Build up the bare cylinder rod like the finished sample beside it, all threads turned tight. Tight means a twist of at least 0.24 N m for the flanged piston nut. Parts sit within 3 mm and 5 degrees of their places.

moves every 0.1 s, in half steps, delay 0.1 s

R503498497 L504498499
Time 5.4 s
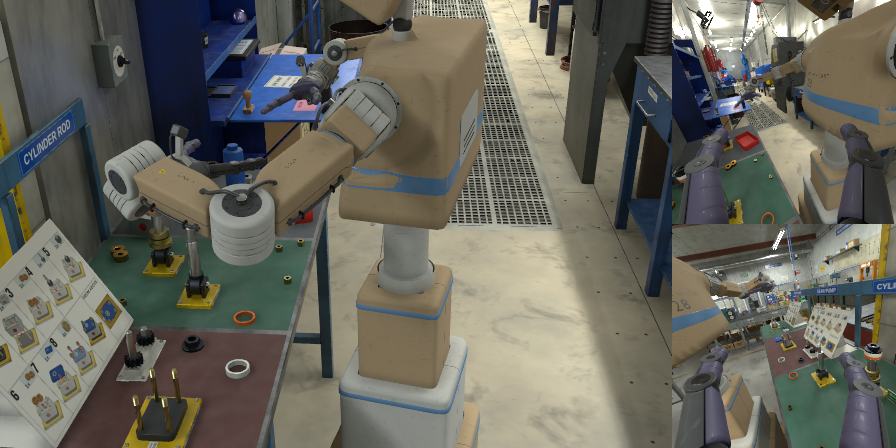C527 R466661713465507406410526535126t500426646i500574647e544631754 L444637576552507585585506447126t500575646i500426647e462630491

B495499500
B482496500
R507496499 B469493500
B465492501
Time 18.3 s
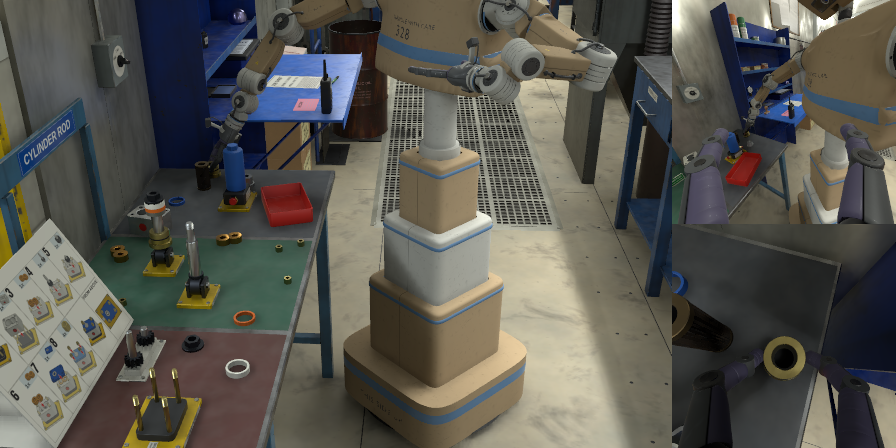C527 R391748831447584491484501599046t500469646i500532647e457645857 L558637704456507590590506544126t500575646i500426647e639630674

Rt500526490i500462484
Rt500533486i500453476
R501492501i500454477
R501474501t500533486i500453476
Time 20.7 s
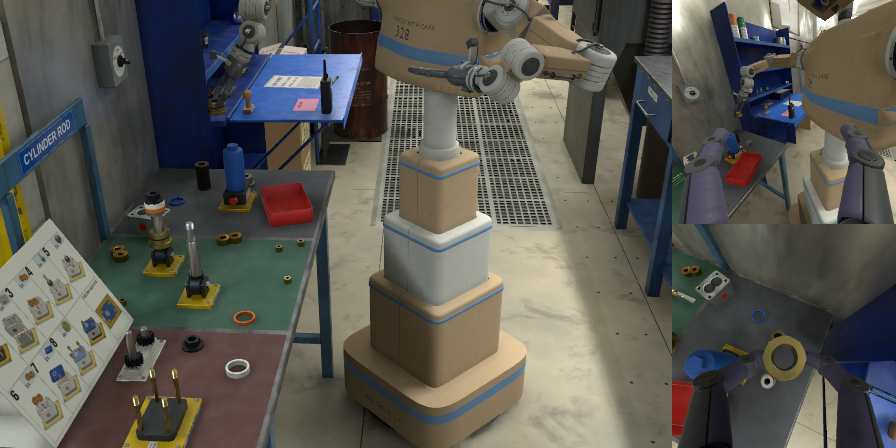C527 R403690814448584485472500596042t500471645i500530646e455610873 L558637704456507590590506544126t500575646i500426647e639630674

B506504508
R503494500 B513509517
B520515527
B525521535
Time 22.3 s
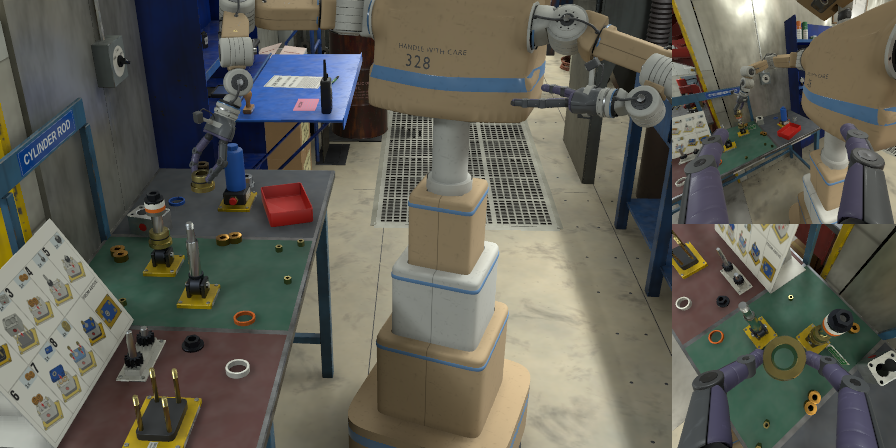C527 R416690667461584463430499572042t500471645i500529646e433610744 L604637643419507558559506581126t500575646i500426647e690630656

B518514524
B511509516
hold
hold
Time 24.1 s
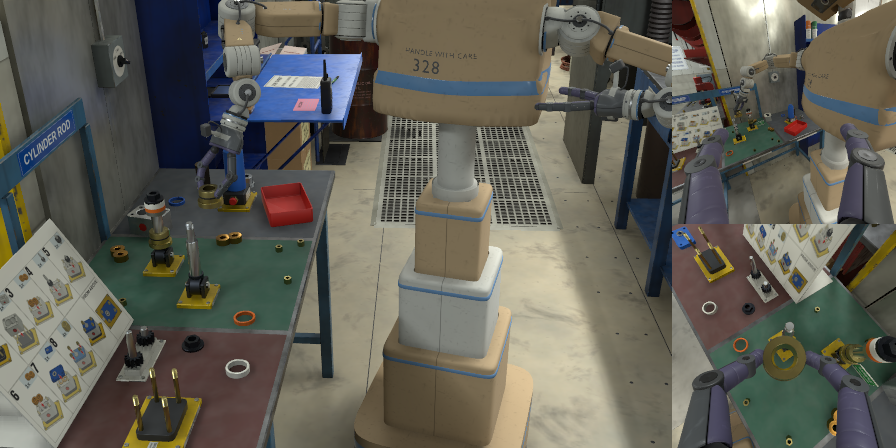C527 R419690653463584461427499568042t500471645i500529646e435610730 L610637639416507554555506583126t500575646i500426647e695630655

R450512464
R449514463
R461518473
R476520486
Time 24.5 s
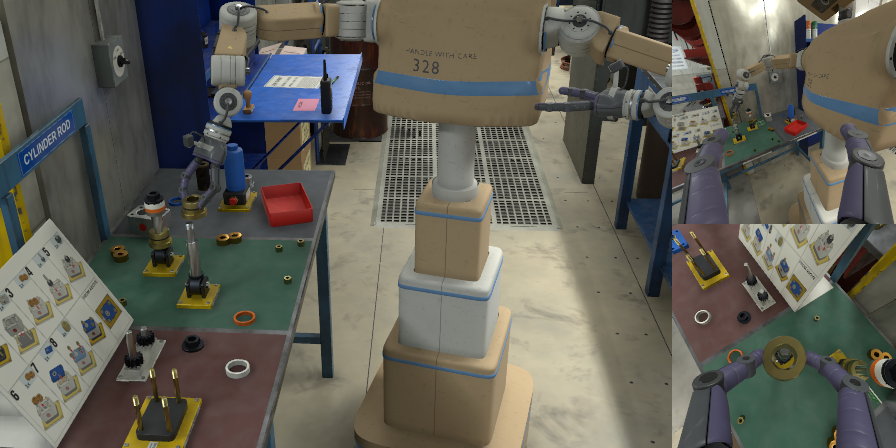C527 R410694646463585461427499568042t500471645i500530646e436612725 L610637639416507554555505584126t500575646i500426647e695630655

R492526497
R499534501
R503542503
R503548503
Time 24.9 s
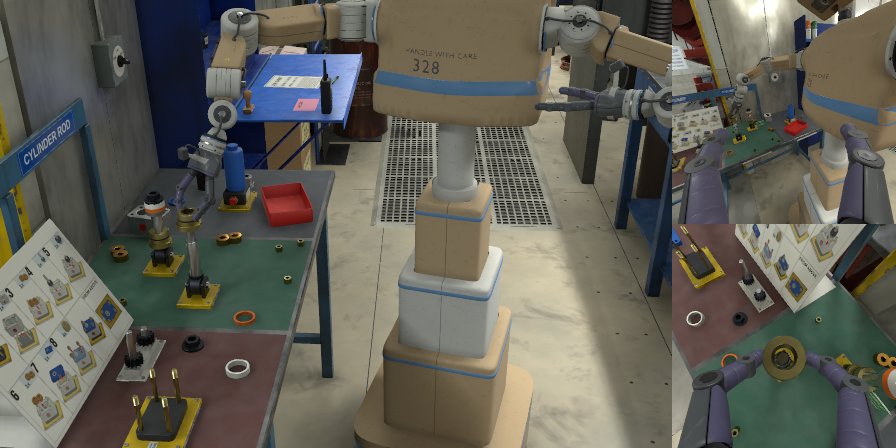C527 R408702645463584461427499568042t500471645i500530646e437617721 L610637639416507554555506583126t500575646i500426647e695630655

R503538503
R503524503
R503524503
R503530503
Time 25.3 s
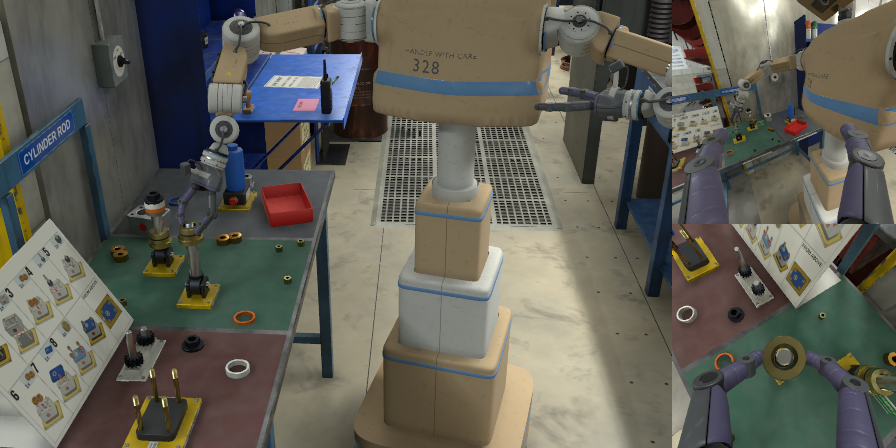C527 R408710644463584461427499568042t500471645i500529646e438621719 L610637639416507554555506583126t500575646i500426647e695630655

R501544504
R501554501
R503562503
R503558503
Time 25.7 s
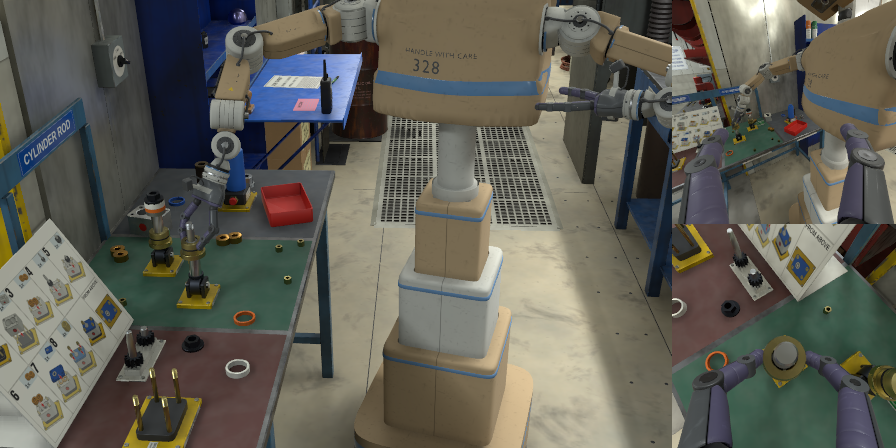C527 R408722644463584461427499568042t500471645i500530646e441628716 L610637639416507554555506584126t500575646i500426647e695630655

R501546504
R503536503t500525491i500463484
R501520501t500509498i500486497
R503510503t500499500i500501500
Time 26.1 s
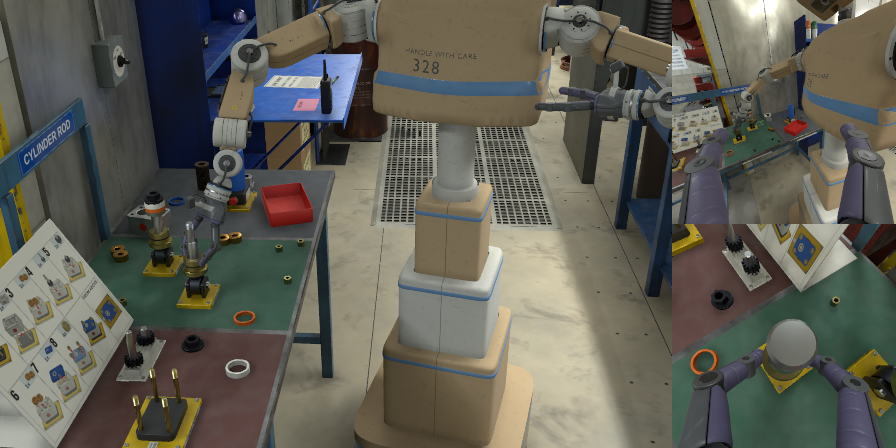C527 R408731644463584461427499568043t500470645i500530646e443634713 L610637639416507554555506583126t500575646i500426647e695630655

Rt500497500i500503500
Rt500495500i500504500
Rt500492500i500507500
R500498503
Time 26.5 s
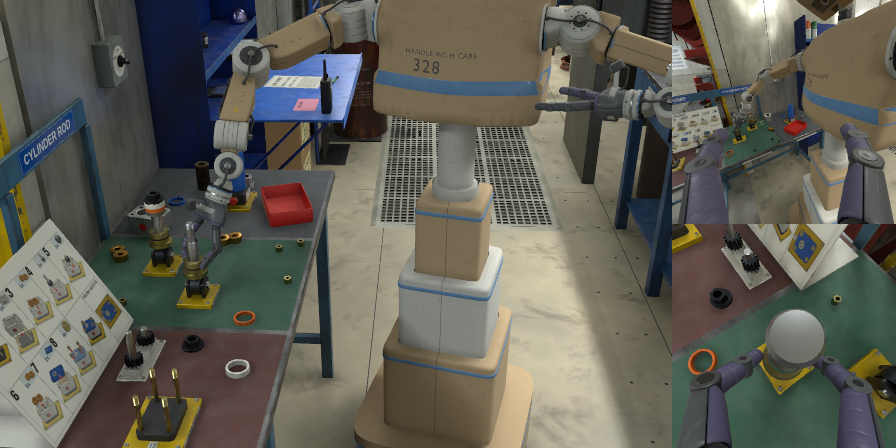C527 R409731644463584461427499568051t500466645i500534646e443634713 L610637639416507554555506583126t500575646i500426647e695630655

Ri500504500
R500494503i500501500
R503470503
R504446504500498500500
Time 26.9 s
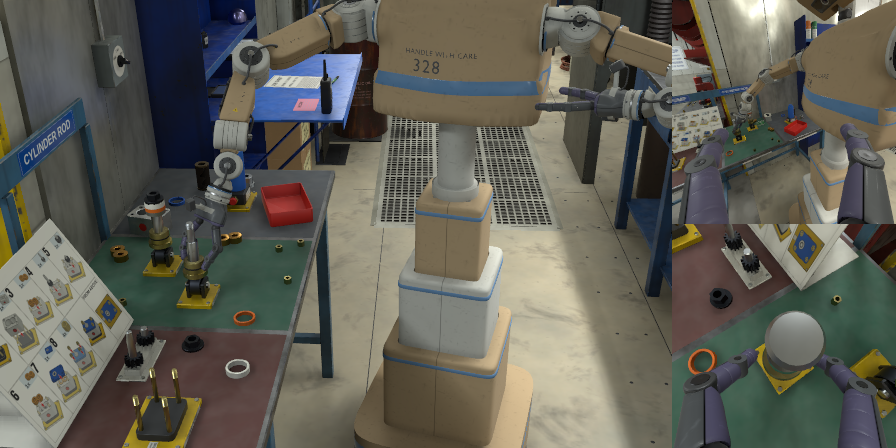C527 R409729644463584461427499568061t500461645i500538646e443633714 L610637639416507554555506583126t500575646i500426647e695630655

R515432508500494500500t500509499i500487498
R531428512501486499500t500504500i500497500
R549422517503480497500t500513498i500481496
R563414524503474497500t500498501i500503501
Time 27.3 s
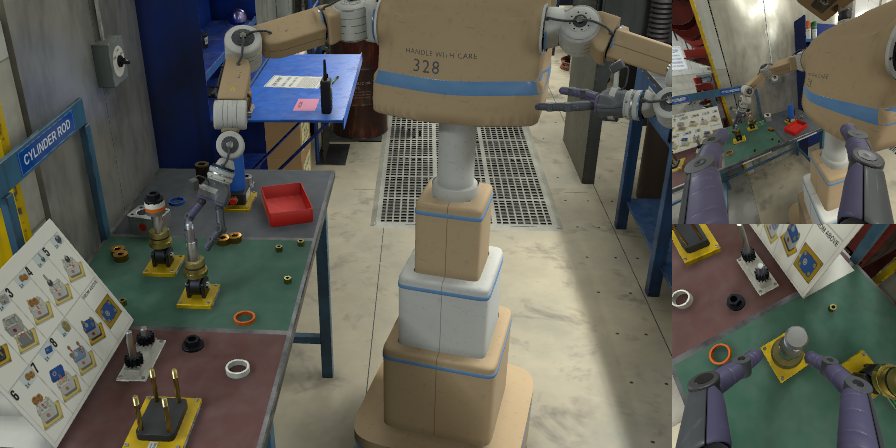C527 R414715646467585459421499562046t500468645i500530645e438623722 L610637639416507554555506583126t500575646i500426647e695630655

R570414525503470497500i500505501e483448549
R573416525503470497500e488452543
R561432522503474497500
R548446516503480497500
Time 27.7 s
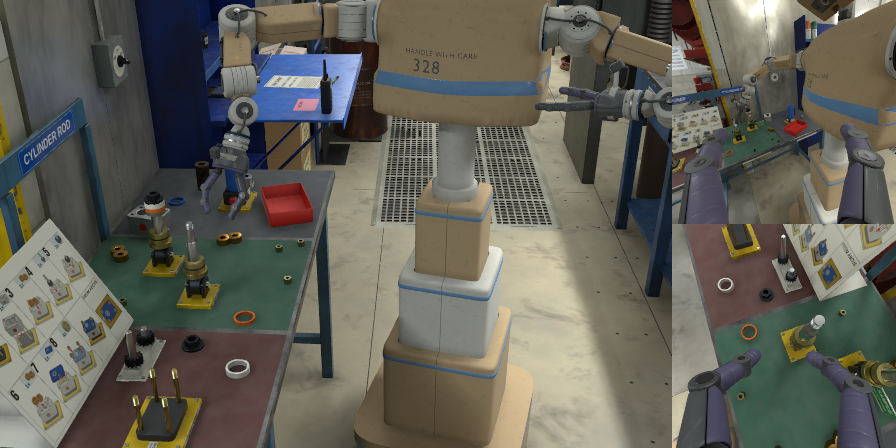C527 R428699651476586454411499545053t500465646i500534646e434614732 L610637639416507554555506583126t500575646i500426647e695631655

R525470509
R510488505501496499500
hold
hold
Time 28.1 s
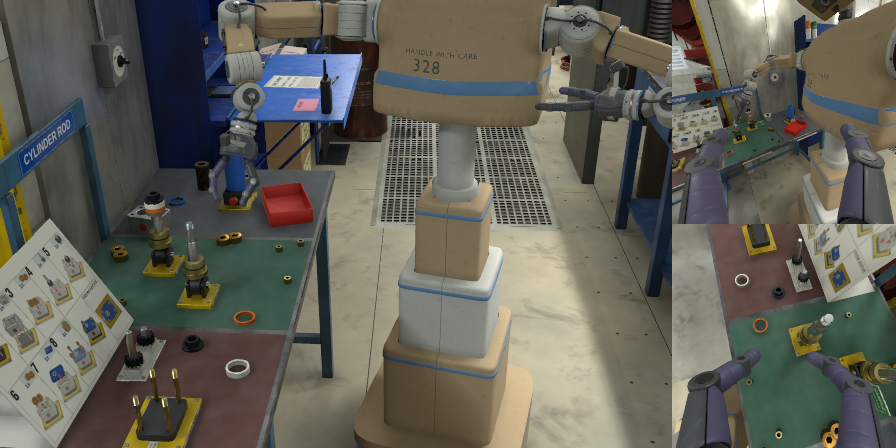C527 R432695652479586454409500540054t500465646i500535646e434612734 L610637639416507554555506583126t500575646i500426647e695631655

hold
B495497495
B487492486
B478486475
B469481465
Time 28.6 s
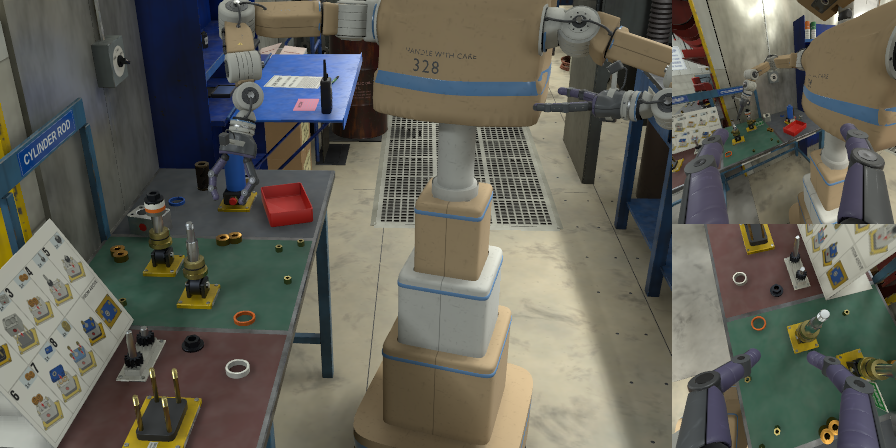C527 R429695659478586455410499543054t500464646i500535646e433612745 L607637640418507557557505582126t500575646i500426647e691630656

B459477455
B452474448
B447470442
B444468439
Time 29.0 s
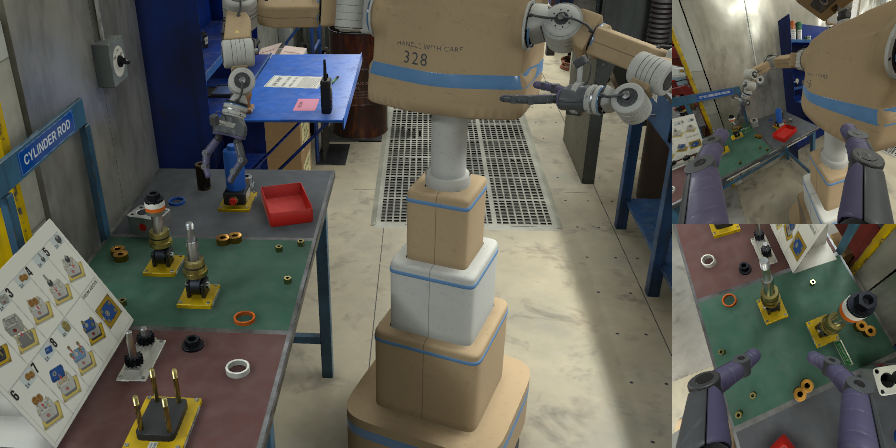C527 R419695699472586458416500554054t500464646i500535646e434612786 L593637657426507567567506574126t500575646i500426647e677630661

B442468436
B442468436
B444469438
B447470442
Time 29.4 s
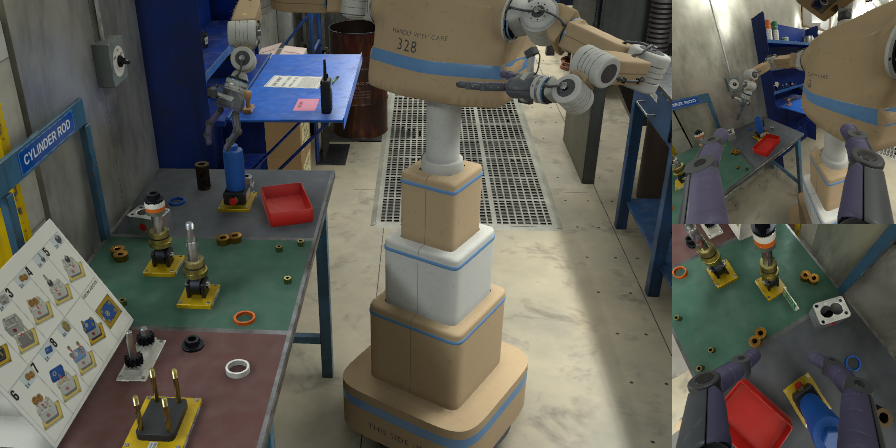C527 R412695755465586463427500569054t500464646i500535646e444612837 L576637683439507579580506560126t500575646i500426647e660631670

B452473447
B459476455
B467481463
B475485473
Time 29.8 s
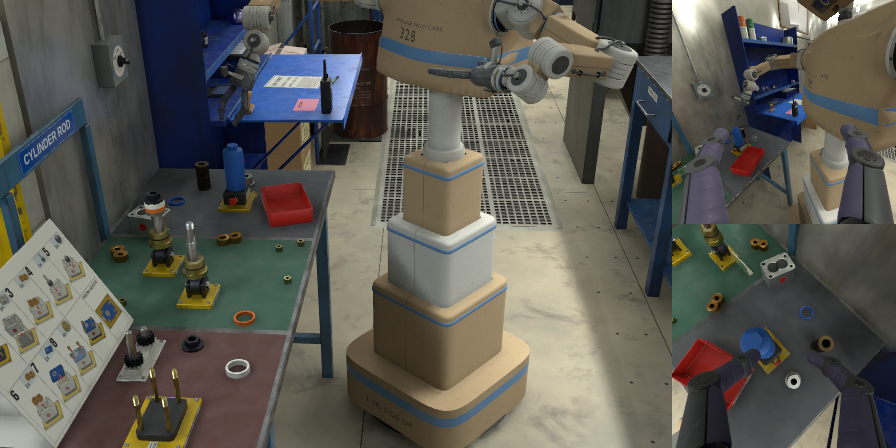C527 R415695799460586468438500578054t500464646i500535646e457612872 L567637705451507587587506548126t500575646i500426647e648631679

B485491483
hold
hold
hold
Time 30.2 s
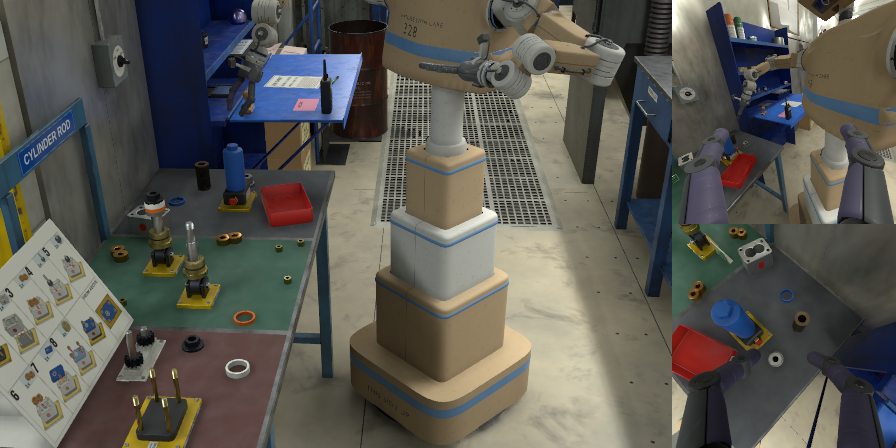C527 R417695812459586470441500581054t500464646i500535646e460612880 L565637711455507589589506545126t500575646i500426647e646631681

hold
hold
hold
hold
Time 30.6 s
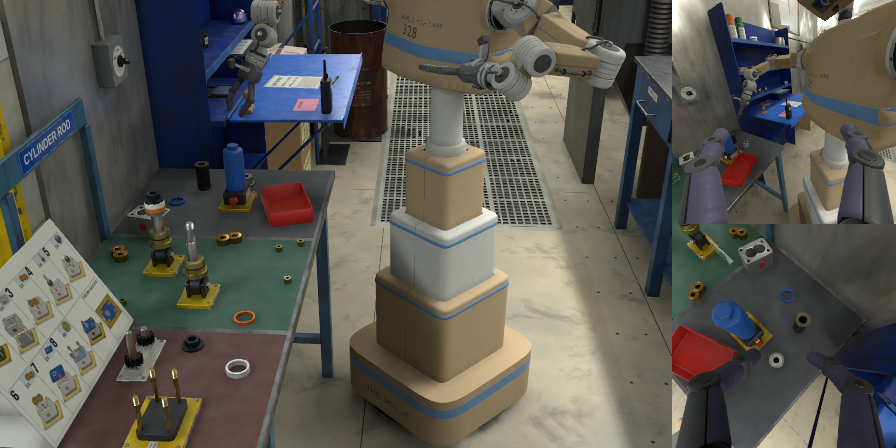C527 R417695811459586471441500581054t500464646i500535646e460612881 L565637710455507589589506545126t500575646i500426647e647631681

hold
R504520499
R506544497
R509570497
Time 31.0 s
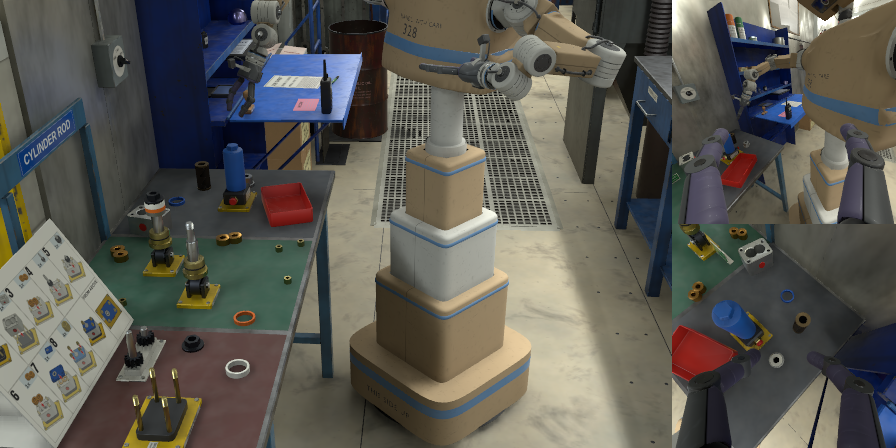C527 R417697811459586470441500581054t500464646i500535646e460613880 L565637710455507589589506545126t500575646i500426647e646631681

R509584497
R510594496
R512596495
R513596493
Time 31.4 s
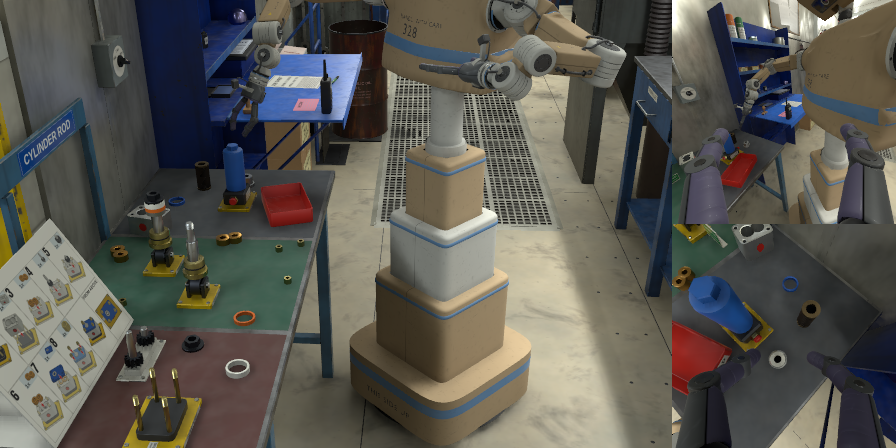C527 R419713810459586471441499581054t500464646i500535646e459620875 L565637710455507589589506545126t500575646i500426647e646631681

R512590495
R509570497
R506544497
R504524499
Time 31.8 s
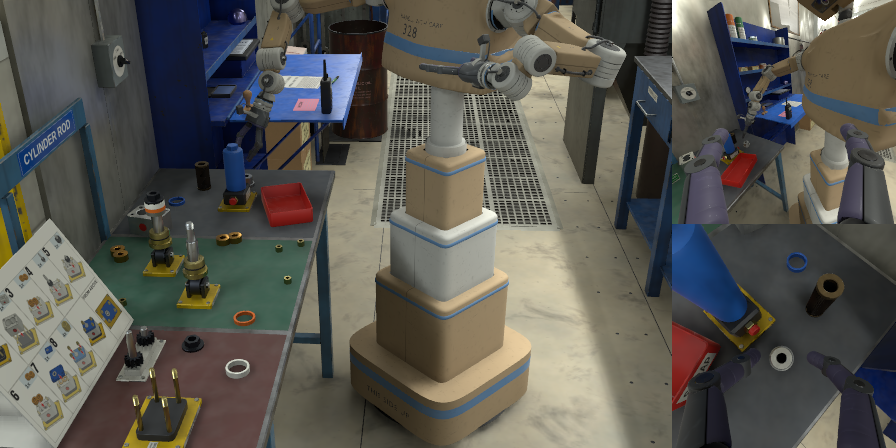C527 R421733808459586471441499581054t500464646i500535646e459632868 L565637710455507589589506545126t500575646i500426647e646631681

R503514500500502500500
R501504501
R501500501
hold
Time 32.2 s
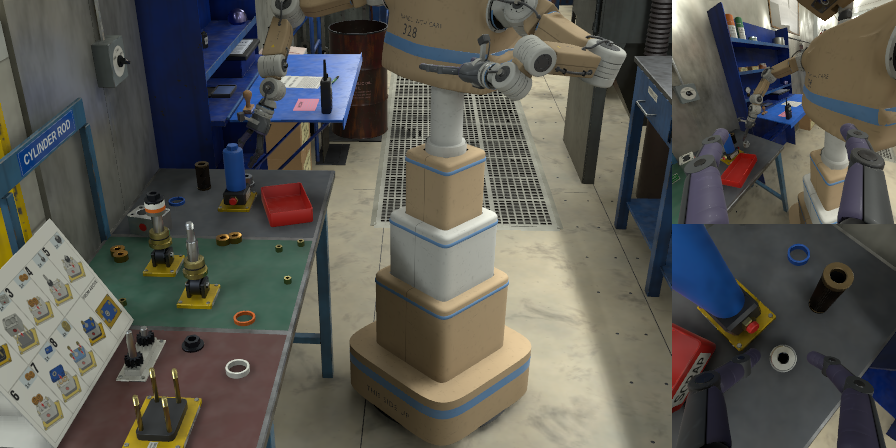C527 R421736808459586471442500581054t500464646i500535646e459633866 L565637710455507589589506545126t500575646i500426647e646631681

hold
hold
R501524501
R501548501497498500500
R503560503e507540469
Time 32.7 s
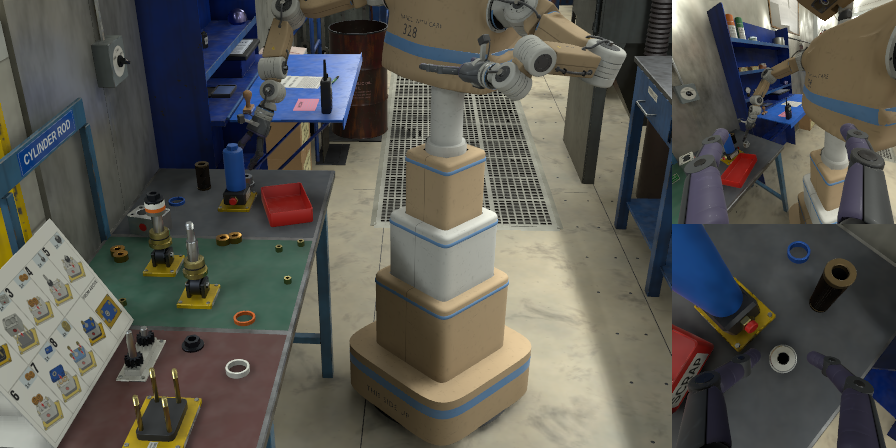C527 R421739808459586471442500581054t500464646i500535646e459634866 L565637710455507589589506545126t500575646i500426647e646631681

R503552503t500506500i500494500
R501536501t500512500i500488500
R503522503t500512500i500488500
R501508501t500508498i500488497
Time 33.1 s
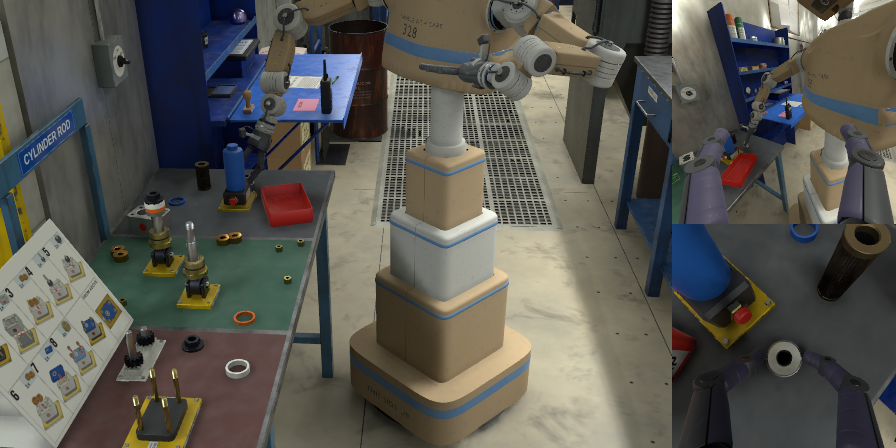C527 R421750808459586470441501581037t500474646i500527647e461642860 L565637710455507589589506545126t500575646i500426647e646631681

Rt500518494i500473490
Rt500529487i500459479
Rt500531485i500456476
R501494501t500532484i500455475
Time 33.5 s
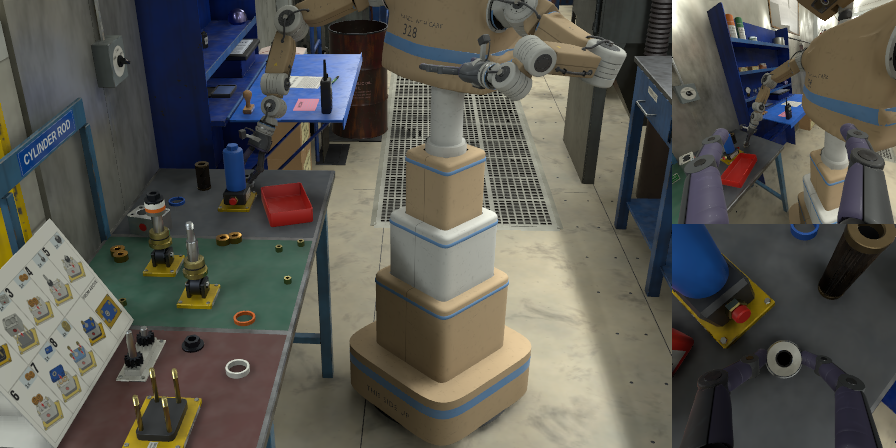C527 R421750808459586470441501581033t500476645i500525646e461643860 L565637710455507589589506545126t500575646i500426647e646631681

R501472501t500532485
R503446500
R513424491
R526410481
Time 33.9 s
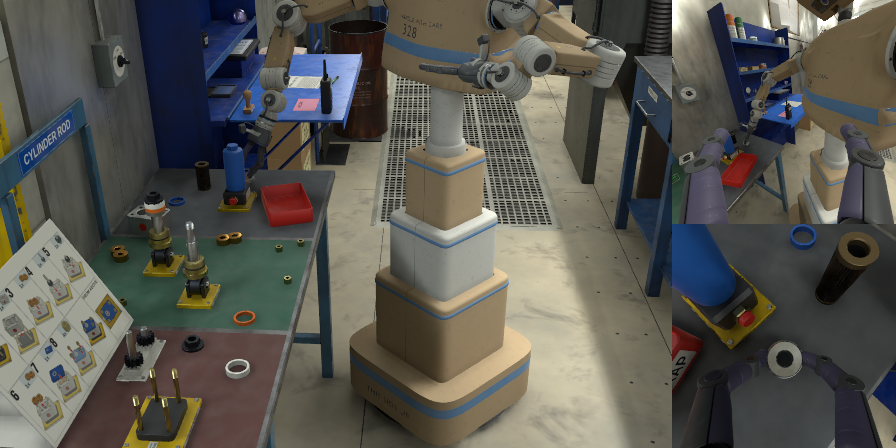C527 R422742807459586470441501581032t500476645i500525646e459637864 L564637710455507589589506545126t500575646i500426647e647631681

R536404472
R539400466
R542400463500498500500
R541398462
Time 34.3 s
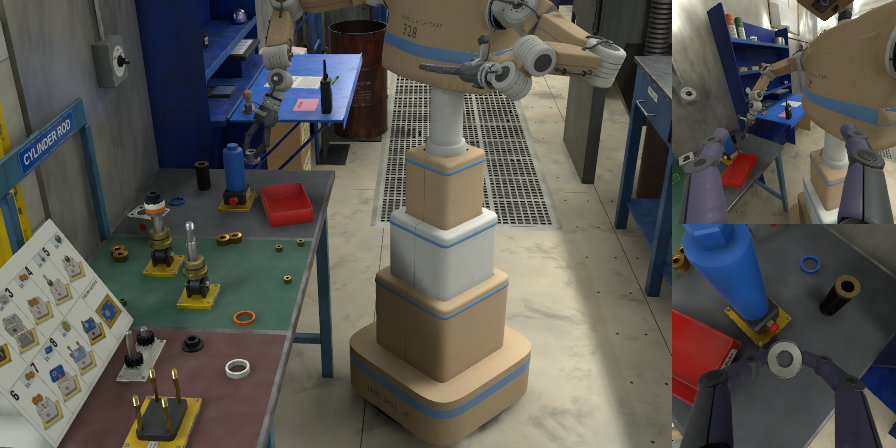C527 R430723801459586469441501581032t500476645i500525646e457626867 L565637710455507589589506545126t500575646i500426647e646631681

R542400463
R541404465503498500500e493448466
R542404463e493444457 Le496500498
R541404465e496442455
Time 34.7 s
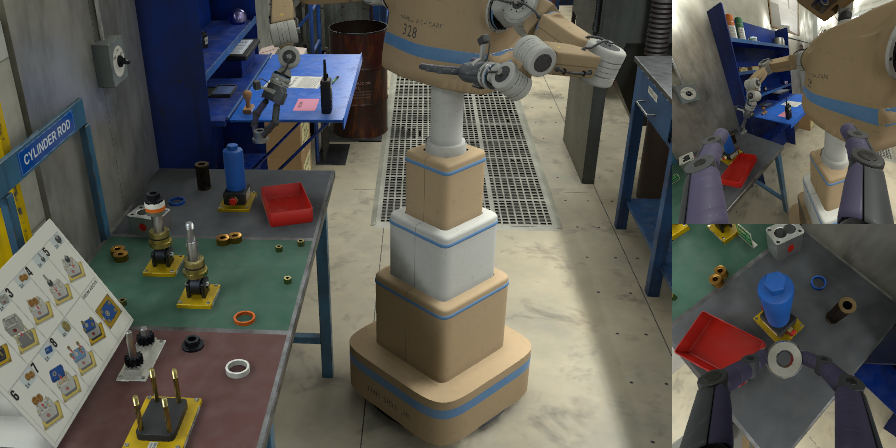C527 R437706795459586469440500580032t500476645i500525646e456619865 L565637710455507589589506545126t500575646i500426647e646631681

R535420470500500500500e499452460
R528438480
R516464488
hold
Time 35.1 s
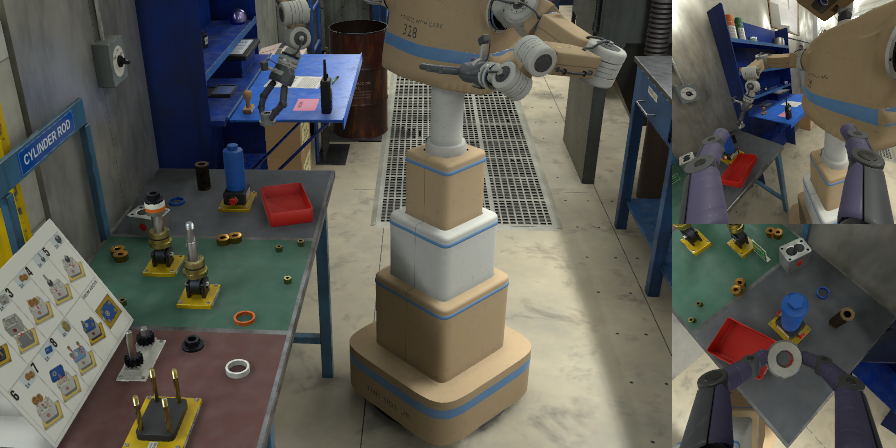C527 R444691789459586469439500579032t500476645i500525646e456608857 L565637710455507589589506545126t500575646i500426647e646631681

hold
hold
hold
hold
B501501499
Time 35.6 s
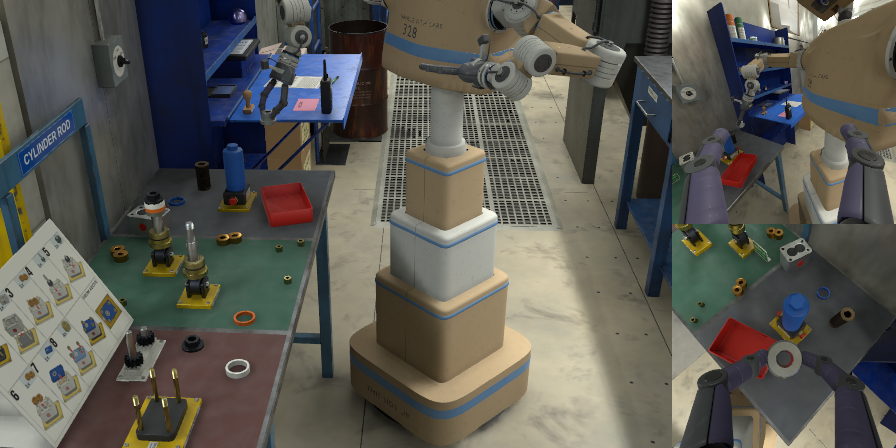C527 R444691789460586469439500580032t500476645i500525646e456608857 L565637710455507589589506545126t500575646i500426647e647631681

B503504498
B506509496
B509513494
B512518492
